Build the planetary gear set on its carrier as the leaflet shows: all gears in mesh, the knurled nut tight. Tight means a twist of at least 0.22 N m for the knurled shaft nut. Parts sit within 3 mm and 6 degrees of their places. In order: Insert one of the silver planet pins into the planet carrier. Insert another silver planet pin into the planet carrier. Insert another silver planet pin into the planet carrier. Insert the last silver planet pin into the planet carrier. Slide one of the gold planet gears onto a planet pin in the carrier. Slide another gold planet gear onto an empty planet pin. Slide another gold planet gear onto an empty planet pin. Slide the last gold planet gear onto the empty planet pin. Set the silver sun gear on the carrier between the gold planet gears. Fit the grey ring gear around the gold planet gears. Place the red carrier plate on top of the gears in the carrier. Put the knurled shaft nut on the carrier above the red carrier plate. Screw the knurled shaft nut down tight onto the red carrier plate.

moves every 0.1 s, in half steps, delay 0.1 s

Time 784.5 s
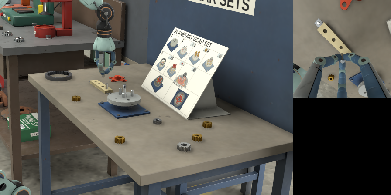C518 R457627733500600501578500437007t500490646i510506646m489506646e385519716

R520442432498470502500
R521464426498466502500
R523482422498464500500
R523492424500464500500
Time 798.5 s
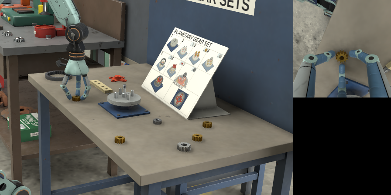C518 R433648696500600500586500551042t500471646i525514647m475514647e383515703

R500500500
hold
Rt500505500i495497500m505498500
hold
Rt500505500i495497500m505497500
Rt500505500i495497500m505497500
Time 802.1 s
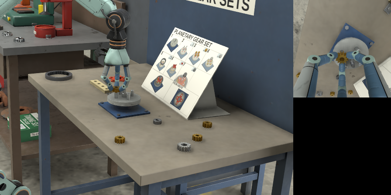C518 R474630673500600500586500551026t500479646i518510646m482510646e399529690

R500520500
R500522500
R500520500
hold
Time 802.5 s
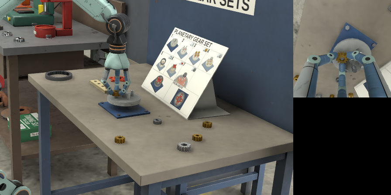C518 R474634673500600500586500551026t500479646i518510646m482510646e400530690

R500502500
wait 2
Rt500505498i493496497m507496497
R500498500t500499500i499500500m501500500
R500496500t500498500i502501500m498501500
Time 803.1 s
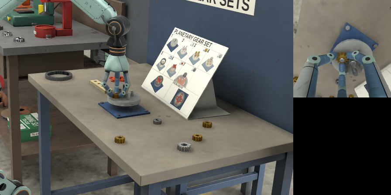C518 R474636673500600500586500551027t500478646i519510646m482510646e400530690

R500494500
hold
hold
Ri501501500m499501500
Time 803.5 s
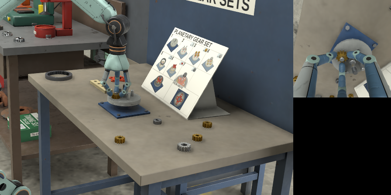C518 R474635673500600500586500551031t500476646i521511646m480512646e400530690

hold
R500496500t500499500
R500484500
R498468500
R492452501
R486444502
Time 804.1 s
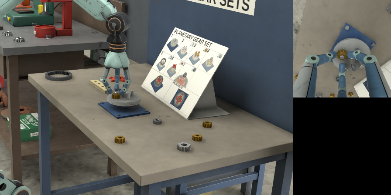C518 R474630673500600500586500551032t500476646i521512646m479512646e398527691

R478456503
R474478504
R484494502
R496498501
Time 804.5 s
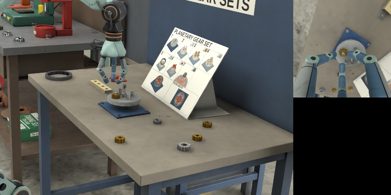C518 R469622673500600500586499551032t500475646i521512646m479512646e393522692

hold
hold
B500499500
B501497498
B501493496
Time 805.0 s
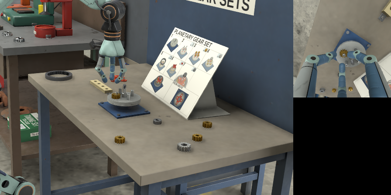C518 R469622673500600500586500551032t500475646i521512646m479512646e393522691

B502489494
B503485492
B503481490
B503477488
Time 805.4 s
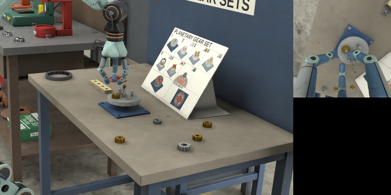C518 R473622669500600500587500549032t500475646i521512646m479512646e397522688

B504475487
B505473485
R500500500 B505470484
B505467483
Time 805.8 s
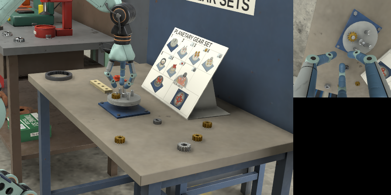C518 R481622655500600500589500545032t500475646i521512646m479512646e408522677

B506465482
B506464480
B506463480
B506462480
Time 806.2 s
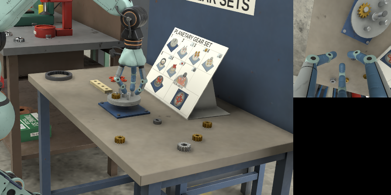C518 R491622640500600500591500541032t500475646i521512646m479512646e417522667

B506462480
B506461479
B506462479
B506463480
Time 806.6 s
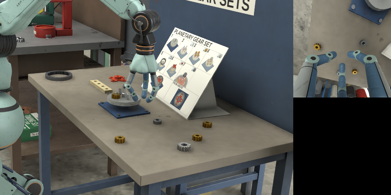C518 R502622619500600500594500534032t500475646i521512646m479512646e431522649

B506464481
B506465482
B506467483
B505470484
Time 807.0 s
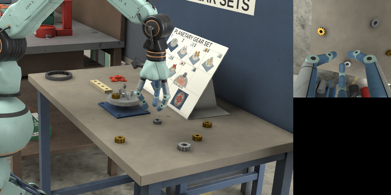C518 R510622601500600500596500529032t500475646i521512646m479512646e441522635

B504472485
B504475486
B504478488
B503481490
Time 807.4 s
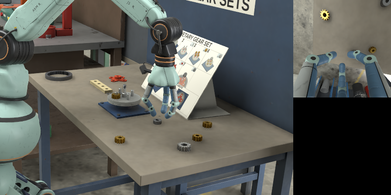C518 R516622586500600500597500525032t500475646i521512646m479512646e448522625

B503485492
B502489494
B501492496
hold
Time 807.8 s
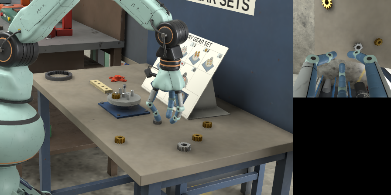C518 R518622579500600500597500522032t500475646i521512646m479512646e451522619

hold
hold
R489494508500502500500
R476488514500504500500
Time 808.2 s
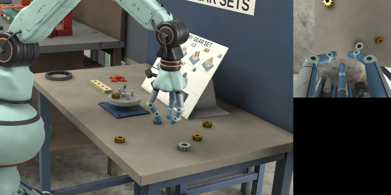C518 R518622579500600500598500522032t500475646i521512646m479512646e450522620

R452490528500506500500
R430496543500510500500
R417498551500512500500
R413502554500512500500
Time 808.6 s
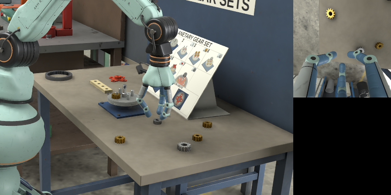C518 R506621586501600500599499516032t500475646i521512646m479512646e440513627

R413514554500512502500
R417528551502512502500
R435548538502510502500
R455564525500506502500
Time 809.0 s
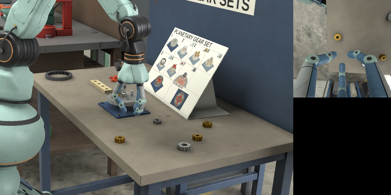C518 R488625597501600500600499507033t500475646i521512646m479512646e431507633

R478560513
R495542505
R500522500
hold
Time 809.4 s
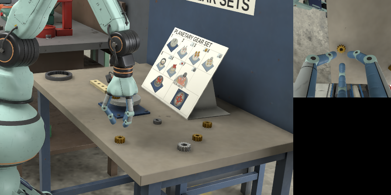C518 R483636599500600500600500505033t500475646i521512646m479512646e435509632

hold
hold
R500504500500494500500t500496500i504503500m496502500
R498510500500488500500
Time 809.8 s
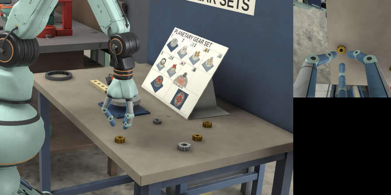C518 R483637599500600500600500507034t500475646i522512646m479512646e436509632

R498516500500478500500
R498522500500472500500
R498532500500476500500
R498540500500482500500
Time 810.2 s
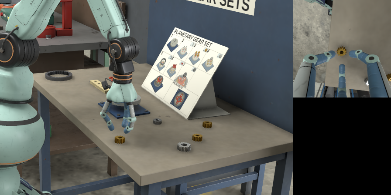C518 R483642599500600500597500524041t500472646i525515647m475514646e439511630

R498540500
R500532500
R500518500
hold
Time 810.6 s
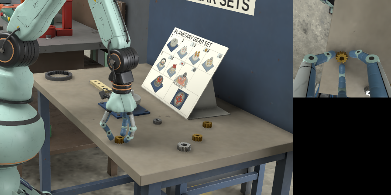C518 R483648599500600500596500528041t500472646i525515647m475514646e443514628

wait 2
Rt500504500i496497500m504498500
hold
Ri496497500m504498500
Rt500504500i496498500m504498500
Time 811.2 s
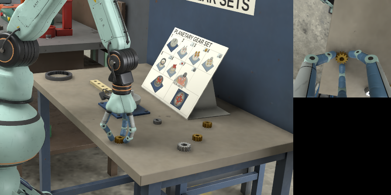C518 R483648599500600500596500528036t500474646i523513647m478513646e443514628

Ri496498500m504498500
Rt500504500i496498500m504498500
Rt500499500i499499500m501499500
Rt500504498i494497497m506496497
Rt500508496i489494494m511493494
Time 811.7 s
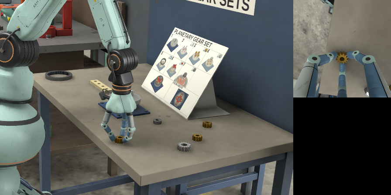C518 R483648599500600500596500528029t500477647i520511647m481511647e443514628

Rt500511496i486492493m514492493
R500490500i487493494
R500474500
R500450500
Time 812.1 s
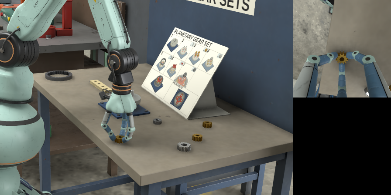C518 R483647599500600500596500528026t500478646i518510646m482510646e441513629

R500424502
R500410514
R501406532500504500500
R504418554500506500500
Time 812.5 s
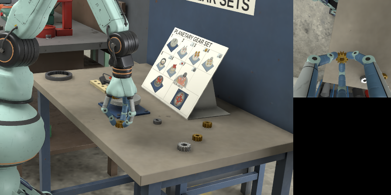C518 R483630602500600500596500528026t500478646i518510646m482510646e429505636

R505438576500508500500
R506460592500510502500
R505480602502512502500
R506494604502512500500
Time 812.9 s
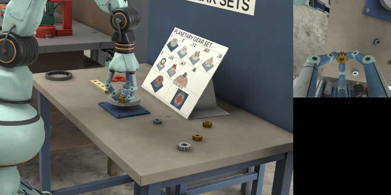C518 R484618619500600499598500521026t500478646i518510646m482510646e419502644

R506500606502512500500
R506500608502512500500
R506502606502512500500
R506504606502512500500
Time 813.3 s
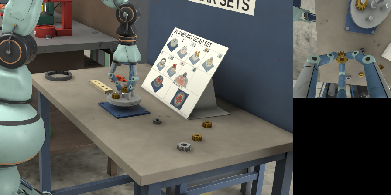C518 R485618642500600499599500512026t500478646i518510646m482510646e417501648

R506508606502512500500
R507520600504510499500
R505536588504510499500
R504542564502508502500
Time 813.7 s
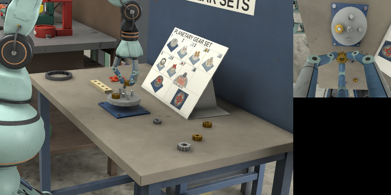C518 R486621663500600499600500504026t500478646i518510646m482510646e421503652

R502540530
R501530508
R500514502
R500504500
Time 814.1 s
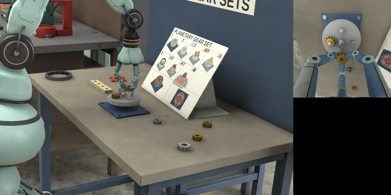C518 R486628670500600499600501501026t500478646i518510646m482510646e426505654

hold
hold
hold
R500504498
R499510494502500498500t500510496i488492494m513494494
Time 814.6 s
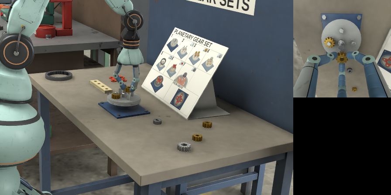C518 R486628670500600500600500501026t500478646i518510646m482510646e426505654

R499512494
R498514498
R500516500
R500520500
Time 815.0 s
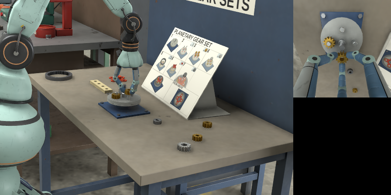C518 R486631669501600501600499501026t500479646i518510646m482511646e427506654

R500522500
R500520500
R500512500
hold
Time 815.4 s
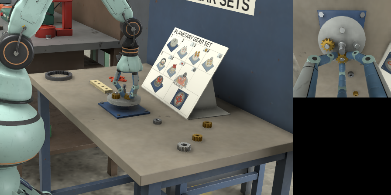C518 R486635669501600501600499501026t500479646i518510646m482511646e430507655

hold
hold
Rt500505498i494497497m506496497
R500498500t500501500i499500500m501500500
R500494500t500498500i501501500m499501500
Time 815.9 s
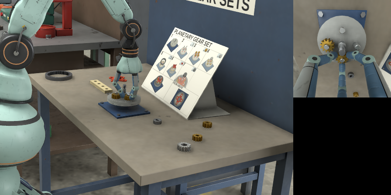C518 R486636669501600501600499501027t500478646i519510646m482511646e430507655

R500490500
R500482500
R504468497
R519448481i501500500m499500500
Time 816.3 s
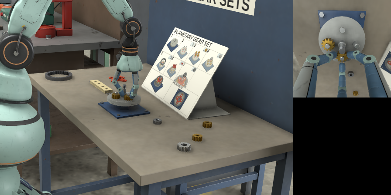C518 R486632669501600501600499501030t500476646i520511646m481512646e427506654

R539438464498502500500i501501500
R558450445m498501500
R573472432500504500500t500499500
R580488425500504500500
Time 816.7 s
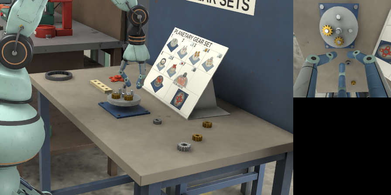C518 R496621660501600500600499500031t500476646i521512646m480512646e429506651

R582496425498504500500
R581500423
R580502425500504498500
R580502425500504498500
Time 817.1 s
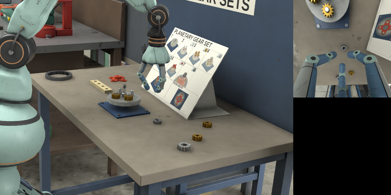C518 R513620643500600500600500497032t500476646i521512646m479512646e442512646

R580500425
R580502425498504500500
R578504426
R578514426500504498500
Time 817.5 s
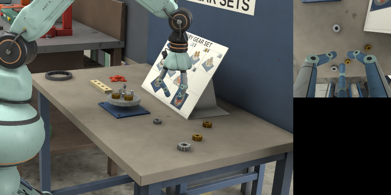C518 R531620627499600500600501494033t500475646i521512646m479512646e455523638

R574526430
R560550444500502498500
R545566461498502498500
R523560480
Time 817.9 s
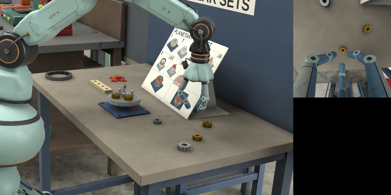C518 R544626614500600501600501493033t500475646i521512646m479512646e465534632

R507546495
R500524500
hold
hold
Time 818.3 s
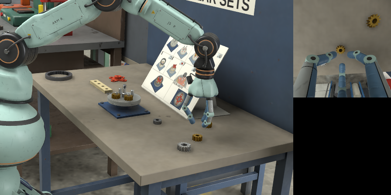C518 R547636611500600500600500492033t500475646i521512646m479512646e469541630

hold
R496514501500504500500t500495500i504503500m496502500
R494530499500508500500
R494542499500508500500
